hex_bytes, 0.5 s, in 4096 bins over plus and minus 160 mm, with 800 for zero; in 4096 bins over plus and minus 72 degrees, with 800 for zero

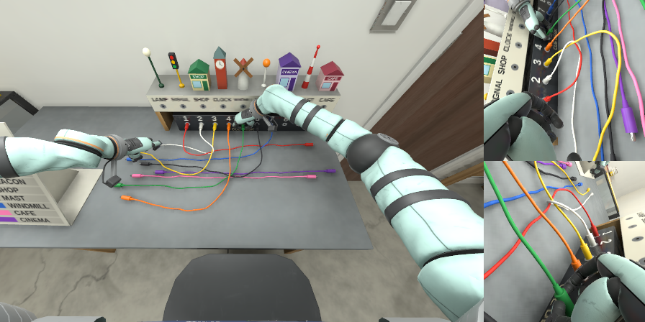R 3 471 472, 0 94 33, -100 0 1, 2, tips 16 28 89, 16 47 91, 6 38 52. L -309 432 315, -29 91 30, -72 0 -69, 22, tips 13 -15 91, 13 -64 92, 5 -37 62. Base. Head 0 46. Camera 501, 0 83 55, 100 0 0

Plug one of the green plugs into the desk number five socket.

7DA7FA80B800800800FEF800800800800800800800800800800800800800800800B8A800800800800800800800800800800800800800800
